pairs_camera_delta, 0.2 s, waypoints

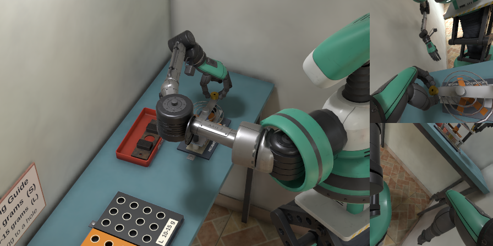R 465 98 1944, 0 71 70, -99 -12 12, 96, tips 15 -12 123, 21 106 124, 4 106 125, -12 107 122, -28 104 102. L 94 -91 1816, -1 71 70, -100 3 -4, 25, tips 16 -26 125, 24 -66 125, 5 -66 125, -10 -42 57, -22 -42 51. Base. Camera 2123, 0 -71 -70

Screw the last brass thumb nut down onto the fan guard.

R: position x=+0 y=+0 z=+0 thumb thumb_x=+0 thumb_y=+0 thumb_z=+0 middle middle_x=+0 middle_y=+0 middle_z=+0 ring ring_x=+0 ring_y=+0 ring_z=+0 little little_x=+0 little_y=+0 little_z=+0 | L: position x=+0 y=+0 z=-1 rotation rx=+0.0 ry=-19.3 rz=-18.9 grip=+1 thumb thumb_x=+0 thumb_y=+0 thumb_z=+0 index index_x=+0 index_y=-1 index_z=+0 middle middle_x=+0 middle_y=-1 middle_z=+0 ring ring_x=+1 ring_y=+2 ring_z=+3 little little_x=+1 little_y=+2 little_z=+3 | base forward=+0 left=+0 turn_left=+0.0
